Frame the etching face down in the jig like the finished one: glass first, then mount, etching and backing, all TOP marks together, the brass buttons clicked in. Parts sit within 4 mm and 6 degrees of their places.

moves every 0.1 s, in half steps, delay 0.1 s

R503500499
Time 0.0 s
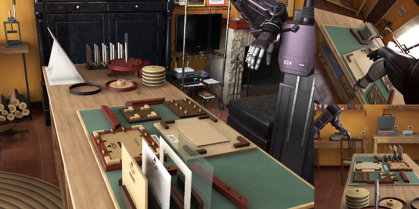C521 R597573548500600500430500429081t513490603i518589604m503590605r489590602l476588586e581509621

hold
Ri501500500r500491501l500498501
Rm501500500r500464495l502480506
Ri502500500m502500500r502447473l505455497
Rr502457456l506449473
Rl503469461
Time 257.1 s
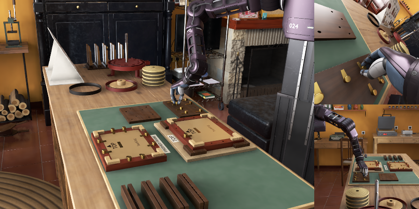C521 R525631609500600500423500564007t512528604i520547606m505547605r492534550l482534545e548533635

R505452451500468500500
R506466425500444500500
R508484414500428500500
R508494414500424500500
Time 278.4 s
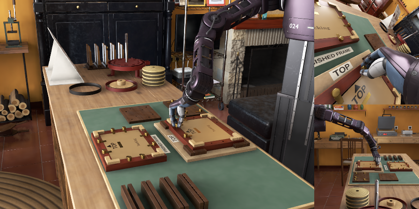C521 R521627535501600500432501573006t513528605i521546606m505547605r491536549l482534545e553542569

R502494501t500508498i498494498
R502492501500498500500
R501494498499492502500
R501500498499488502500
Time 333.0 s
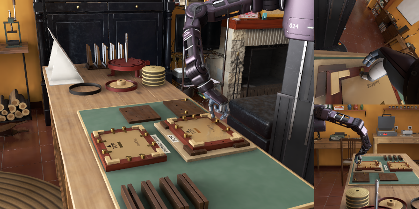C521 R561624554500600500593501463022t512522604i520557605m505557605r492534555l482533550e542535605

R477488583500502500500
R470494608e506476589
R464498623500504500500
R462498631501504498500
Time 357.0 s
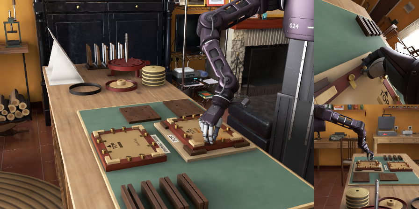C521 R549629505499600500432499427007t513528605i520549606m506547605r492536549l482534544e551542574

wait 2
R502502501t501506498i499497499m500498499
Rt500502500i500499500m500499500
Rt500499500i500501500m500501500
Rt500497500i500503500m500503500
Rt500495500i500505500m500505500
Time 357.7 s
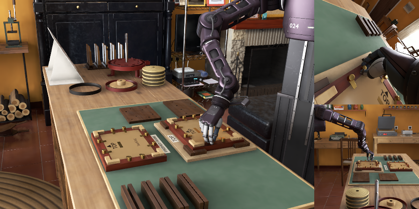C521 R549629505499600500432499427010t513527605i520550606m506548606r492536549l482534544e551543574

Rt500492500i500508500m500511500r500499502l500499502
Rt500492500i500506500m500508500r500498503l500499503
Ri500503500m500504500r500499502
Rt500496500r500500502l500500503
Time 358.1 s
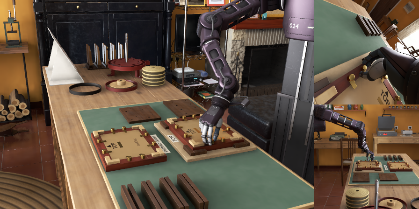C521 R549629505499600500432499427025t513520605i520557606m506557606r492534551l482533547e551543574

Rt500497500r500500502
Rt500498500
Rt500499500r500500502l501500501
R503498499t500500499
R503494499t500502499i499498499m500498499r500500502
R503488499t500508499i499496499m500496499r499500500l500500499
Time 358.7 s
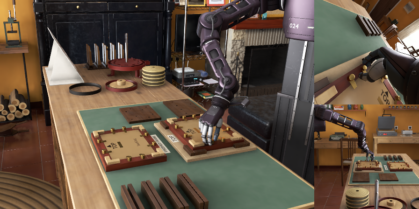C521 R549629505499600500432499427025t513519604i520557606m506557605r492534555l482533550e551542574

R502480501r500500498l500500498
R502474501t500501501i500501500m500501500r500500501l500500501
R503472499
R504476499
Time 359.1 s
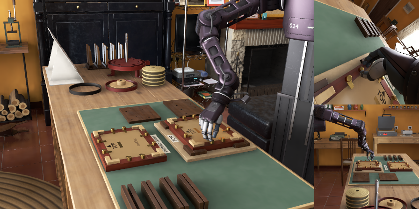C521 R549625505499600500432499427020t513523604i520555605m506555605r492534555l482533550e549540575

R503484499t500499500
R502492501
hold
hold
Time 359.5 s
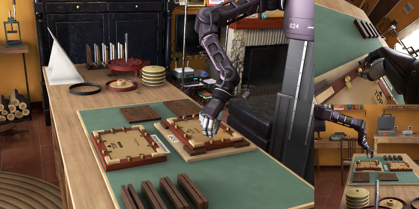C521 R549623505499600500432499427022t513522604i520556605m506556605r492534556l482533550e549538575

hold
Rt504502500i501504501m500501501
Rt524513498i502520501m500511503r500499503l500500501
Rt539529487i502540494m500530503r499507529l500500512
Rt538543474i502549483m499555492r495543545l493518533
Rt517548464i501542477m498555482r494580526l485554530
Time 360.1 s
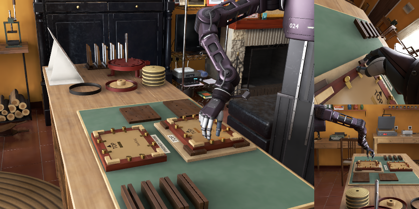C521 R549623505499600500432499427032t552547594i522595600m506588608r491542587l482534566e549538575

Rt496539469i500523484r495575500l482567508
Ri500510491r497546481l488549490
Rt494508494i499500500m499503498r500513491l497518489
Rt498495504i494482515m499482511r500498501
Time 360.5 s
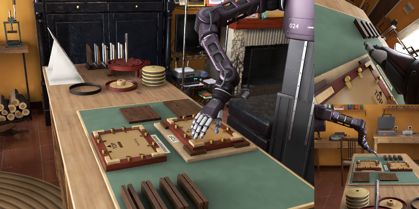C521 R549623505499600500432499427023t551585564i522618584m504623591r485617586l465598577e549538575

Rt495482510i491453524m499443513r502464516l503483510
Rt485471510i494433518m501420485r504428500l510450507
Rt476464501i498442506m502437461r506427469l515439485
Rt476469494m502471463r505456455l512455467
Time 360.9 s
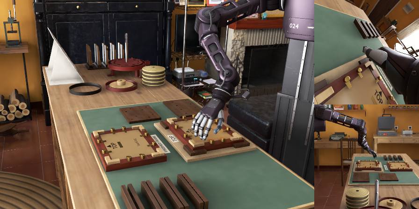C521 R549623505499600500432499427000t539564574i514563608m504551593r488560597l471563587e549538575

Rm501494483l508484470
Rt493491497i500496499m501498494l503497487
Ri500497499m500500496l501499495
R504498501497496501500t498498499i500499500m500500497l500500496
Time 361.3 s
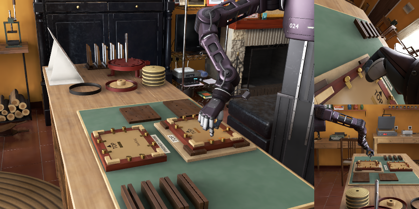C521 R549623505499600500432499427000t520539568i514541605m505536564r492534556l481532553e549538575

R504500506494490504500i500499500l500500497
R503500510488480509500
R503500510483470513500e490510535
R504500508479466516500e491514542
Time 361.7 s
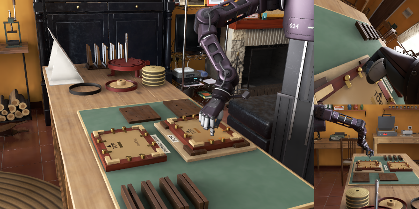C521 R549623506496600494439493421000t518537567i514541605m505537563r492534556l481532550e547540580

R504502508480468514500
R504502506481474510500
R502500505485480505500
R503500503490488503500
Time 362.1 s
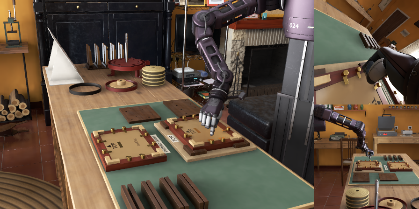C521 R549623507490597480457477412000t518537567i514540605m505537563r492534556l481532550e546543587

R502500501
R502500501499498502500
R503498499
hold
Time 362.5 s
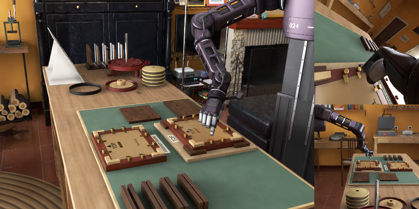C521 R549623507489597477461474411000t518537567i514540605m505537563r492534556l481532550e546544589

hold
hold
R501506498
R501514498
R501516498
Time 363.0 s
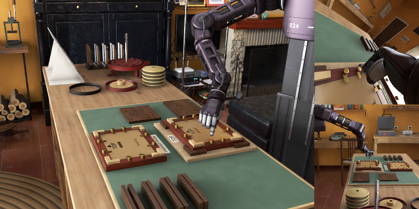C521 R548624507489597477461474411000t518537567i514540605m505537563r492534556l481532550e547545588

R503514499
R502518501
R504522501
R506526502e508516496
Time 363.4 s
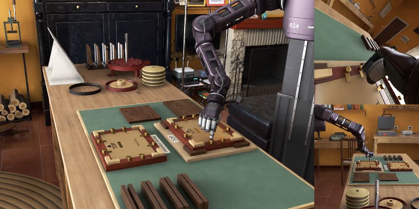C521 R548627507489596476461474412000t518537567i514540605m505537563r492534556l481532550e548547588

R504532501e510520495
R504536501503500499500e510520495
R502536501e510520495
Re510518497
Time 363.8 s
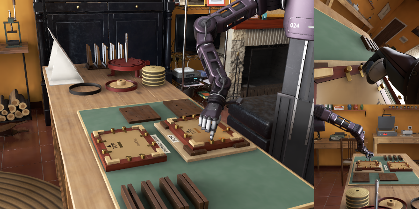C521 R548627507488596474461472412000t518537567i514541605m505537563r492534556l481532550e549548588

hold
R502522501
R502508501
R501492498i500499500
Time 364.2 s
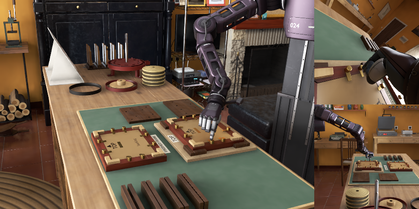C521 R548627507489596475461473412000t518537567i514541605m505537563r492534556l481532550e548548588

R504480499e489478500
R523472506500500500500e490478505
R545474516e493484508
R555484520e498498512
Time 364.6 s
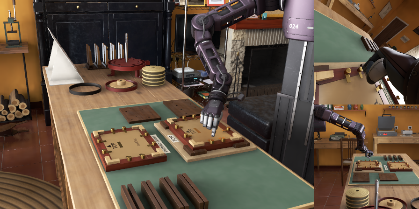C521 R552623508490597476461474412000t518537567i515539604m505537563r492534556l481532550e546545589

R549498518e502508507
R532506511e503510503
R514506503
R504504499
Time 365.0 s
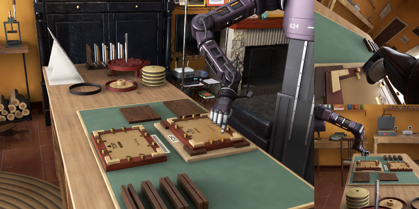C521 R559623511489597476461474412000t518537567i515539604m505537563r492534556l481532550e547546590

hold
hold
R504508501
R504516501
R504520499
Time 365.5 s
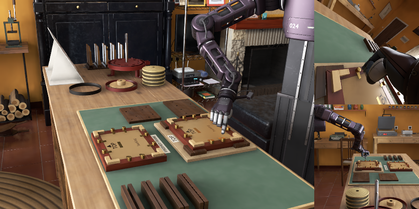C521 R559624511490597476461474412000t518537567i515539604m505537563r492534556l481532550e547547590

R503516499
R503518499
R504522501
R503530503
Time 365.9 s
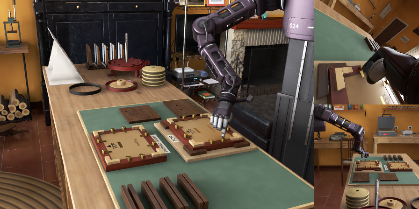C521 R559627511489596475461473412000t518537567i515539604m505537563r492534556l481532550e549549590

R501536503i500502501
R502538501
R502540501
hold
